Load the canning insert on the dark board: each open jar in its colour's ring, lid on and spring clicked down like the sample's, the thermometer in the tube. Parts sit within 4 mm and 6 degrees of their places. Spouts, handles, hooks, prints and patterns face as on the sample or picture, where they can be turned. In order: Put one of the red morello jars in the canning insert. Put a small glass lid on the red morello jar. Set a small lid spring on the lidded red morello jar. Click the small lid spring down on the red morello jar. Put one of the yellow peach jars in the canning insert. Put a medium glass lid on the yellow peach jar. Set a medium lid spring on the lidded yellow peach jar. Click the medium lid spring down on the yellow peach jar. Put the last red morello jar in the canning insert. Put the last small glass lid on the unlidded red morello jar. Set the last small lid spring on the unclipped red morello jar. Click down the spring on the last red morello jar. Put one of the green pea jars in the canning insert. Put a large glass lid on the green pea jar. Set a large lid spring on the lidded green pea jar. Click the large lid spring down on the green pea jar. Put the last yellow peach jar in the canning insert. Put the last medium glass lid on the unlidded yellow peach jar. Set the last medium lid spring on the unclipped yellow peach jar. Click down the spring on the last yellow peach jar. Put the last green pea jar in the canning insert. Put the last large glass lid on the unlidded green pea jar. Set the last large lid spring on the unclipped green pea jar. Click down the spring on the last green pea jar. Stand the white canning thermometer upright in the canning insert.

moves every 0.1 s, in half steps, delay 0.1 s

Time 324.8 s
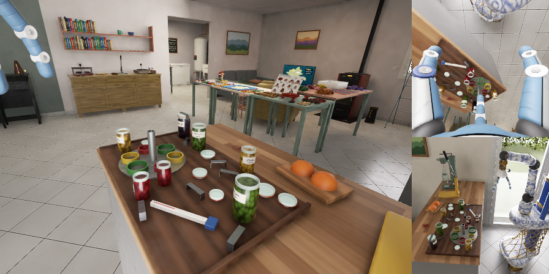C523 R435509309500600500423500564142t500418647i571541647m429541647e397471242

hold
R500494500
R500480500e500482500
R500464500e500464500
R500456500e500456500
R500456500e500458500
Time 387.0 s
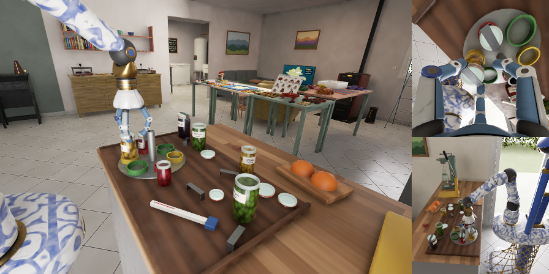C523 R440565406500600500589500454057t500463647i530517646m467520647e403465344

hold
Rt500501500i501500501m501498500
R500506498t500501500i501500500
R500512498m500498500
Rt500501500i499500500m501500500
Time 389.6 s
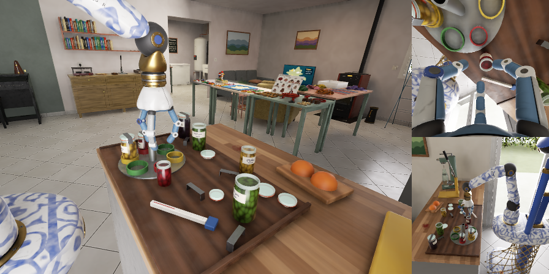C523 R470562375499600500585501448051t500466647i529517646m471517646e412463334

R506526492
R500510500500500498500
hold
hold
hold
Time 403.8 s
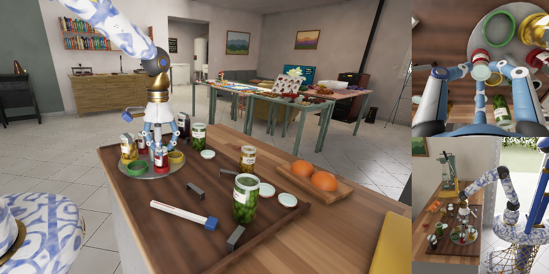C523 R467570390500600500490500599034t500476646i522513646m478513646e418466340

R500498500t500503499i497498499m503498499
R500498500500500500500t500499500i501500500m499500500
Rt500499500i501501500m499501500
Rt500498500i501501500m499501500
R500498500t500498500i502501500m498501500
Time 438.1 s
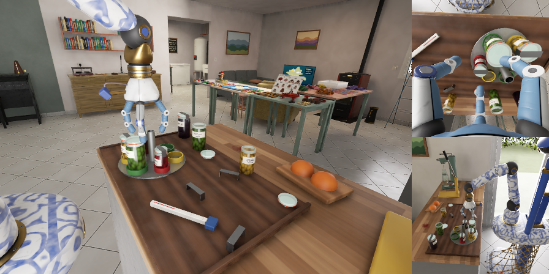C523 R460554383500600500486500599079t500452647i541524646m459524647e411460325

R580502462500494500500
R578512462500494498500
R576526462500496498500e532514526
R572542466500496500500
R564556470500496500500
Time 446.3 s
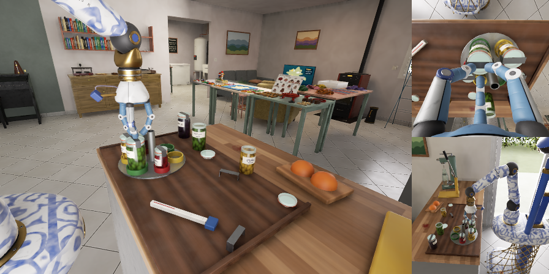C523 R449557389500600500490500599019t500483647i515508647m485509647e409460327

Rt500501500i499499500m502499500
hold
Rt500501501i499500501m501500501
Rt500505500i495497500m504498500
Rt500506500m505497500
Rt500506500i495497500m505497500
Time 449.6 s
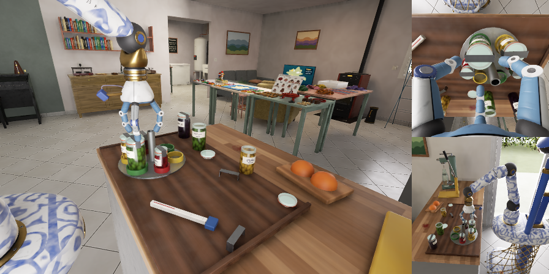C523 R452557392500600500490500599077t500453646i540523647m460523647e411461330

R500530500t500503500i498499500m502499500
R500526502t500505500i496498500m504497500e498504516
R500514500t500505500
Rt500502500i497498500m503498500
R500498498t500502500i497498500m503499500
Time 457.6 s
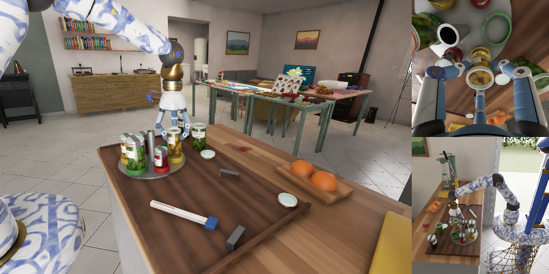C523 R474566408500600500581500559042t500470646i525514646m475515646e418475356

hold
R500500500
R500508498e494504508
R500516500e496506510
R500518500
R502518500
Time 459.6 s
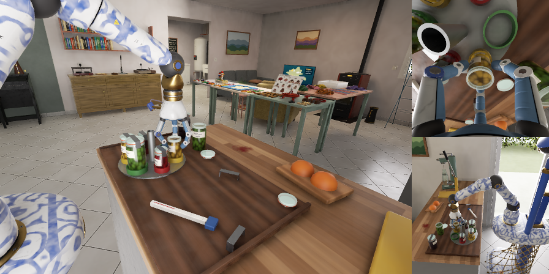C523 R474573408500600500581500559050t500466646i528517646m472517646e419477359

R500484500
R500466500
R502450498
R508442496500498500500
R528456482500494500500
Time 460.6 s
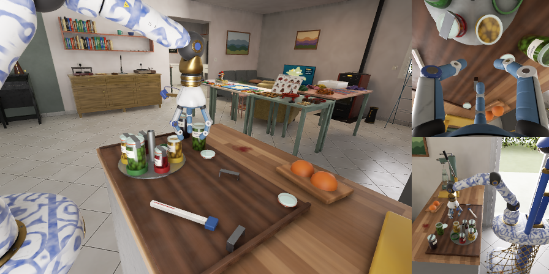C523 R491560397499600500575500566057t500463646i532519646m469518646e425475353

R580500446498490498500
R580500446500490500500e548524496
R582500446500488500500
R580500448500488498500
R580500446500490498500
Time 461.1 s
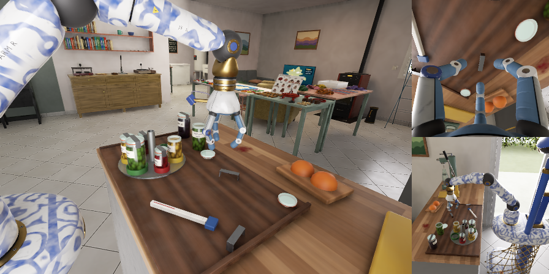C523 R516560381500600500567501575057t500463646i532519646m468518646e442483351

R580500446500490500500
R580502446500490500500
R580504448500490498500
R576516450500488498500
R572534452500490498500
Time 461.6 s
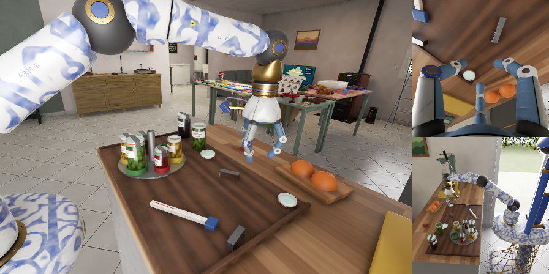C523 R536561368500600499559501580057t500463646i532519646m468518646e457492346

R566550456502492498500
R560560460502492498500
R550556466500492500500
R540544474500494500500
R524526484
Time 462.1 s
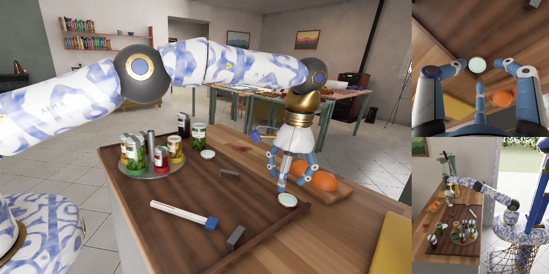C523 R552575357499600500552501585057t500463646i532519646m468518646e473511338

hold
hold
hold
hold
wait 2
R500500500
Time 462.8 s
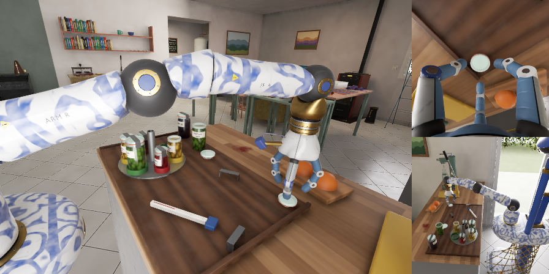C523 R554577356500600500552500585057t500463646i532519646m468518646e476517336

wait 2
R500528500
R498554500t500502500i498499500m502499500
R498544500t500504500i496497500m504498500
R500520500t500504500
R500506500t500504500i496497500m504498500
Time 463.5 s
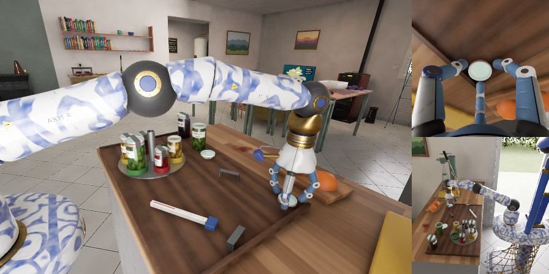C523 R554585356499600500552500585050t500467646i529516646m471517646e476518337

Rt500504500i496498500m504498500
R500500500t500504500i496498500m504498500
R500500500t500504500i496498500m504497500
Rt500501500i497499499m502498499
Rt500505498i492496497m508495497
Rt500510497i487493495m513493495
Rt500511496i487492494m514492494
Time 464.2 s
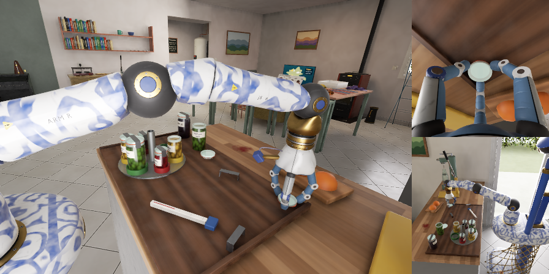C523 R554586356500600500552500585042t500471646i524514646m475514646e476518337

R498496502
R486482508500502500500
R472464518500504500500
R458444528500506500500i487493495
R448434534500508500500e450428532
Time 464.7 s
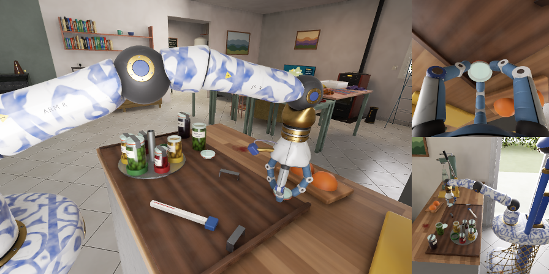C523 R550581359500600500554500584041t500471646i524514646m475514646e473512339

R444428536498508500500
R444428538498508500500
R440436538500508500500
R436446542500508502500
R428464548500510502500
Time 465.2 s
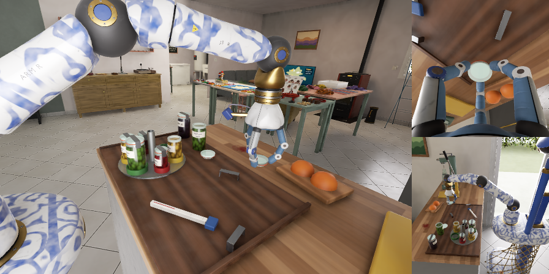C523 R534562369501600500560499580041t500471646i524514646m475514646e458493346

R424484552500512502500
R420494554500510502500
R420498552500510502500
R420500552500512500500
R420500552500512500500
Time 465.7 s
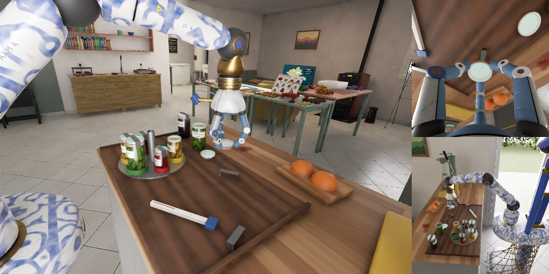C523 R513559383500600500568500573041t500471646i524514646m475514646e441481350

R420498554500510502500
R420498554500510502500e450486516
R422498552500512500500
R420500552500512500500
R422500552500510502500
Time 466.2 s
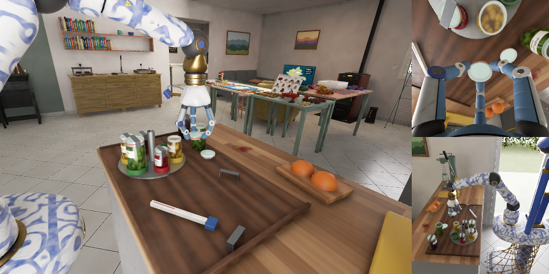C523 R490559397501600500576499565041t500471646i524514646m475514646e426475353

R426500550500510502500
R442498540500508500500
R460498526500506500500
R480500512
hold
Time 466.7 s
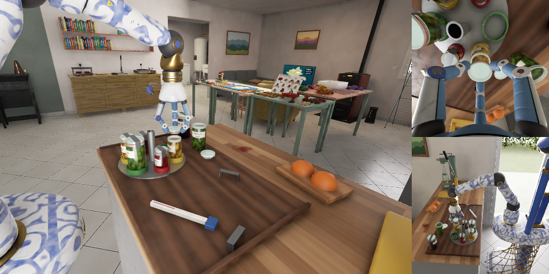C523 R474559408501600500581500559041t500471646i524514646m475514646e417473355

hold
hold
R500512500
R500524500500498502500
R502526500
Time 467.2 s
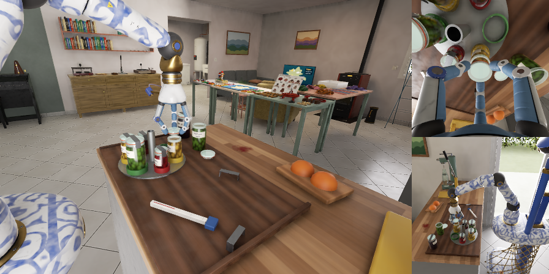C523 R474562408500600500580500559041t500471646i524514646m475514646e418474356

R502520500
R500516500
R500512500
hold
hold
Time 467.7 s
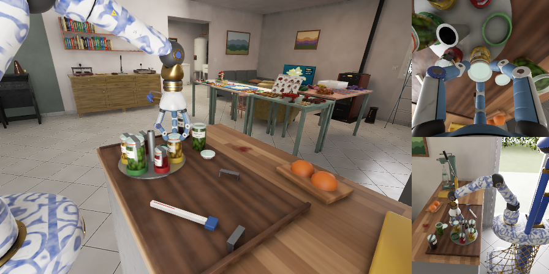C523 R474566408499600500580501560041t500471646i525514646m475515646e418475357

hold
Rt500508498i491495497m510494497
R500498500t500503499i497498499m503498499
Rt500499500i501500500m499500500
R500498498t500499500i501501500m499501500
Rt500498500i501501500m499501500
Rt500498500i502501500m498501500
Rt500496500i503502500m497502500
R500498500t500499500i501501500m499500500
R502484498t500495500i506503500m495503500
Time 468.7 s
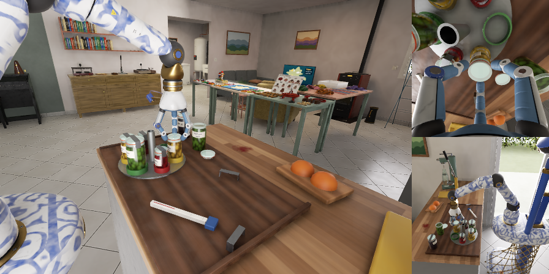C523 R474566408499600500580501560049t500467646i528516646m472516647e418475356

R504468492t500490500i509505500m491505500
R516466468500502500500t500491500i509505500
R532470440500506500500
R542482422500506500500
R544494416500504500500
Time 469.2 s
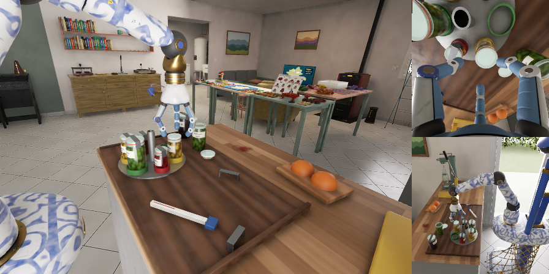C523 R478559401500600500582500558069t500457646i537521646m463521647e419472351

R546498414500506500500
R546500412498506500500e512492478
R546500412498506500500e512494482
R546500414498506500500
R548498414500506500500
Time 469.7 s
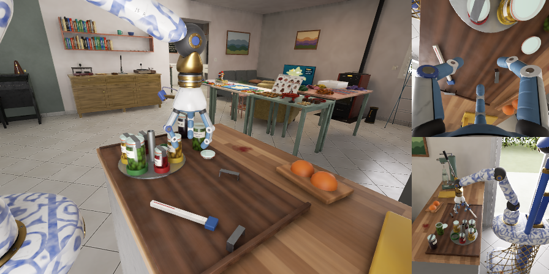C523 R491558377499600500584500554070t500457646i538521646m463522647e422469343

R546500412500506500500
R544500414498506498500
R546500414498506498500
R548500414500506500500
R546504414500506500500
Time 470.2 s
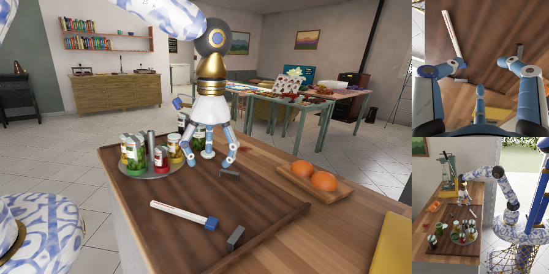C523 R504558353500600500587500549070t500457646i538521646m463522647e429468338

R544520416
R540538422498504500500
R538554430498506500500e548528502
R534562434500506498500e548530500
R528556444
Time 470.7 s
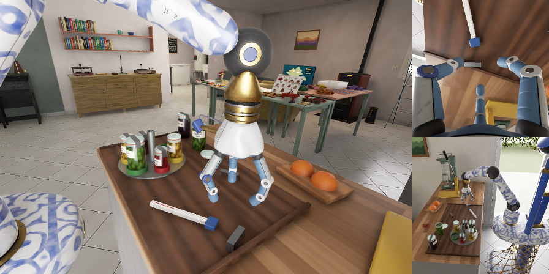C523 R517568330499600500590501544070t500457646i538521646m463522647e444475335

R522544456500502498500
R514526476
R504508492
hold
hold
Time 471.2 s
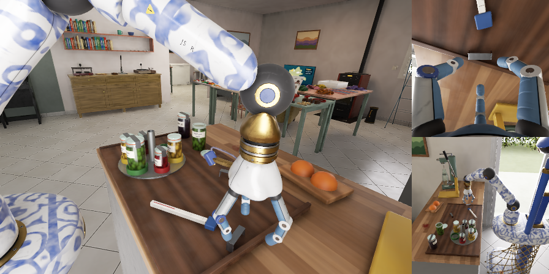C523 R521576322500600501590500543070t500457646i538521646m463522647e449478334

R500500500
hold
hold
R500518500500502500500
R500536500
R500538502
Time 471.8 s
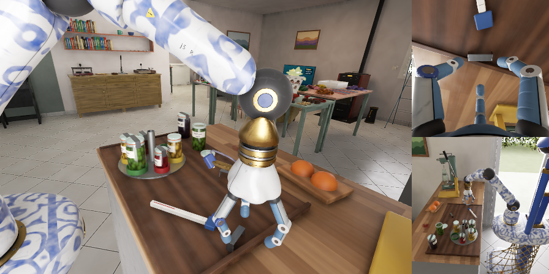C523 R521579322500600500591500542070t500457646i538521646m463522647e450479334

R500532500t500503500i498499500m502498500
R498520500t500505500i496498500m504497500
R500510500i496498500
Rt500504500i496498500m504498500
Ri496498499m504498499
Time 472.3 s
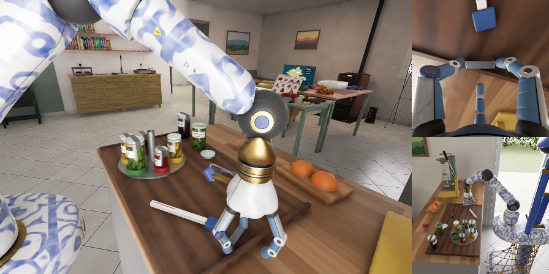C523 R521585322500600500591500542062t500461647i534520646m466519647e453481335

Rt500506499i492496498m508496498
hold
Rt500506499i494495499m506497499
Rt500505499i497495500m502499500
R498496500t500504500i499495500m499501501
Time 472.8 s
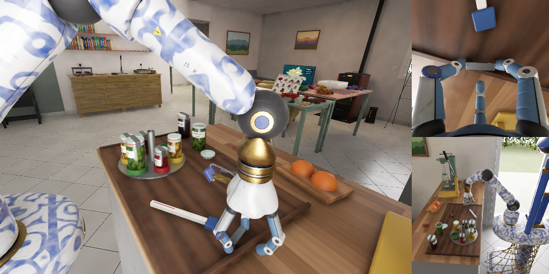C523 R522585322500600500591500542052t500464646i530520646m474515645e453481335

R496478506t500502500i500495500m497502501
R494458514498496500500i499496500m497502501
R486438532498486500500t500502499i499497499m497501500
R476424550500478502500i499498499m498501500
R470422562500474502500t500501499m498501500
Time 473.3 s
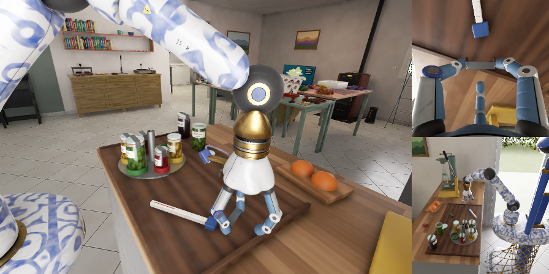C523 R519574327500600500588500548056t500463647i533519647m471517646e448477335

R468428568500474500500t500501500
R466436574500472500500
R462446578500468502500t500503500i496497500m502499500
R460468584500466502500t500504499e466488512
R458488590500464502500e470494518
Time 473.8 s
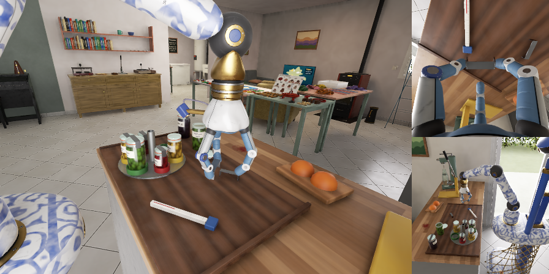C523 R509557347500600500571500571056t500463647i532519647m471517646e434469335

R458498590500464500500t500502499i498497499m499500500e476496516
R458500588502464500500i499497499e480498516
R458500588502464502500t500501500m498501500
R458500590500464502500i499498500
R458500590500464500500
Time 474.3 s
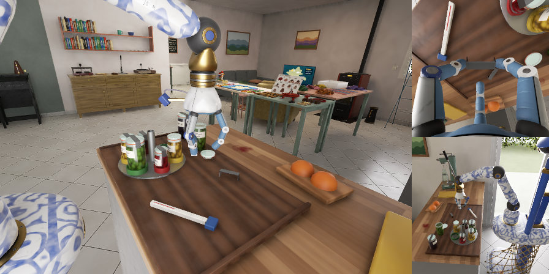C523 R497556371500600499542501591057t500463647i533519647m470517646e427468339

R456500588502464500500t500503499m501500500
R458500588502464500500
R458500590500466500500
R458500590500466502500t500501500m499500500
R460502586502466502500
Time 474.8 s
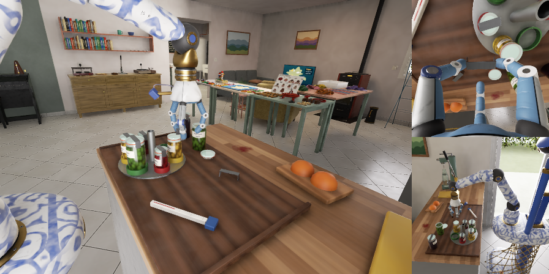C523 R485556396500600499509501600056t500464646i533520647m471517646e424471346

R466508568502472500500
R476516548502480500500
R488512526502488500500
hold
hold
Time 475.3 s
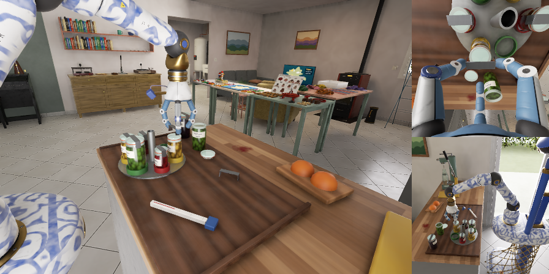C523 R478559410500600500489500599057t500463646i533520647m470517646e424475353

hold
R502508498500502500500
R502518498500504500500
R502522498
R502522500
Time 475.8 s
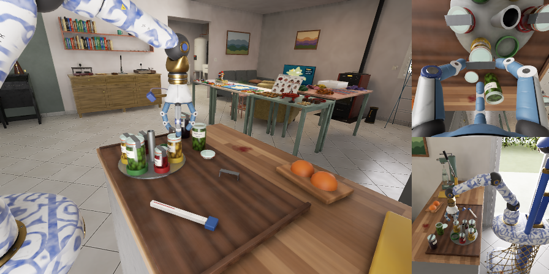C523 R478561410500600500491500600057t500463646i533520647m470517646e425475354

R500520500
R500516500
R500512500
R500508500
R500504500
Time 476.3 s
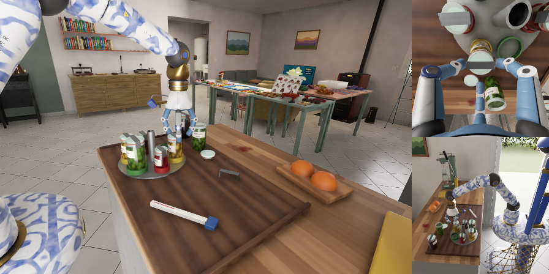C523 R478566410500600500491500600057t500463646i533519647m470517646e426476355

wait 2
Rt500501500i499499500
Rt500500501i500500501
Rt500499500i501500500m499501500
Rt500498500i502501500m498501500
Rt500497499i502501499m497502500
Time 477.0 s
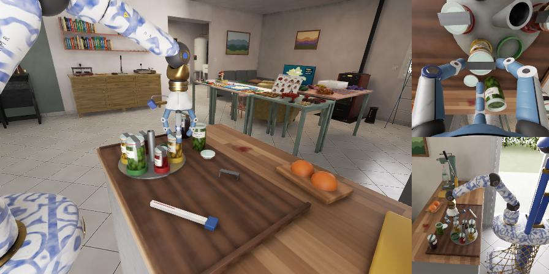C523 R478566410500600500491500600059t500462647i533520647m469518646e426476355

Rt500497500i503501500m497502500
Rt500497500m496502500
hold
R500488500i501500500m498502501
R498470502
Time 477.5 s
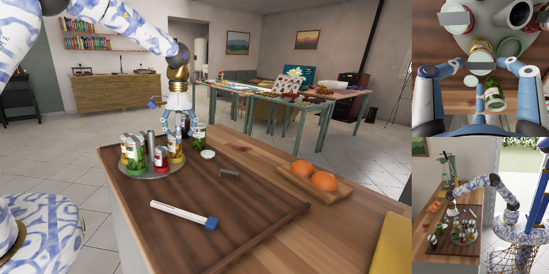C523 R478566410500600500491500600067t500458647i536521647m465520646e426476355

R498466502t500506500i495497499m505498500
R500478500t500511500i489494500m510494500
R498492498t500512500i489494500m510494500e492498502
R494500496t500512500i490494500m510494500
R490502494t500512500i489494500m510494500
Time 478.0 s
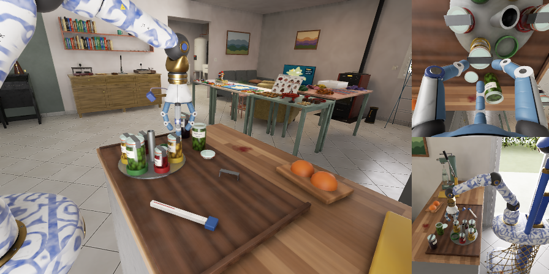C523 R478560410500600500491500600046t500470647i527516647m473516647e424475354

R488502492t500512500i489494500m511494500
R488502492t500510500i490494500m510494500
R490500492t500504499i495497498m505497498
R492500494t500502500i498499500m502499500
Ri498499499m502499499
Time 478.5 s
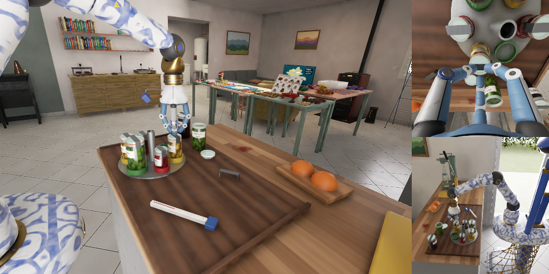C523 R475561408500600500491500600017t500484646i514508646m486508646e422473352

Rt500505499i494497498m505497498
Rt500504500i497498500m503498500
Rt500504500i497498501m502498501
Rt500504500i498499501m502499501
Rt500504500i497498500m503498500
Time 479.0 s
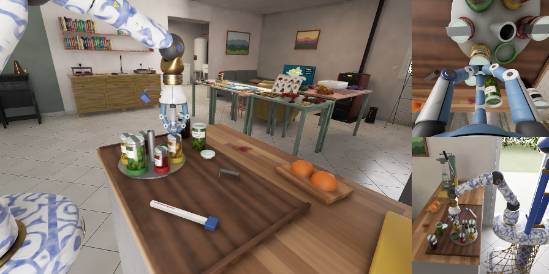C523 R474561408500600500491500600008t500489646i510506647m489506646e422473352

Rt500504500i496497500m504498500
Rt500504500i496498500m504498500
Rt500504500i496498500m504498500
Ri496498500m504497500
R500502500t500503498i495497497m504497498
R500508498t500505497i493496496m506496496
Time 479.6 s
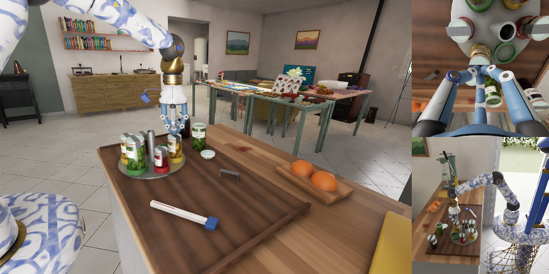C523 R474561408500600500491500600000t500493647i507505648m493505648e422473352

R500516498i493496496
R500520500t500506498i494496497m506497497
R500526500t500508497i491494495m509495495
R500528500
hold
